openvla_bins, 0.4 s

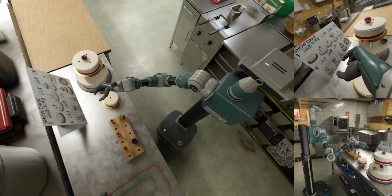R -307 -10 849, -65 71 26, -66 -70 26, 23, tips 15 20 124, 15 74 126, 6 44 74, -10 41 66, -21 39 59. Base. Camera 1822, 8 -40 -91

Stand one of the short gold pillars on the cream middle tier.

164 195 138 127 114 106 62 128 128 128 128 128 128 128 128 128 128 128 128 128 128 128 128 128 128
